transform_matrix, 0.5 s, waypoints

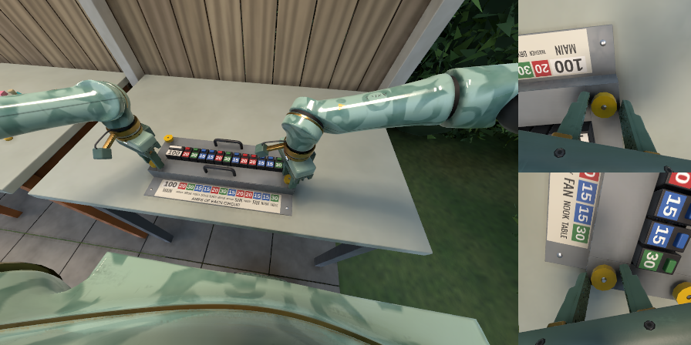R 417 -35 61, 1 1 -100, 90 44 1, 38. L 412 386 61, -1 0 -100, 31 95 0, 39. Base. Head 9 56. Camera 140 11 490, 55 9 -83, 15 -99 0
right matrix: -0.440 0.898 0.008 0.417 0.898 0.440 0.005 -0.035 0.001 0.009 -1.000 0.061; gripper: 0.038
left matrix: -0.950 0.313 -0.011 0.412 0.313 0.950 -0.001 0.386 0.010 -0.004 -1.000 0.061; gripper: 0.039
base: 0.000 0.000 0.000
head: 0.155 0.983

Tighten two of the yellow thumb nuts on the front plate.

right matrix: -0.917 0.399 0.008 0.417 0.399 0.917 0.003 -0.036 -0.006 0.006 -1.000 0.061; gripper: 0.022
left matrix: -0.747 -0.665 -0.008 0.412 -0.665 0.747 0.005 0.385 0.003 0.009 -1.000 0.061
head: 0.152 0.982
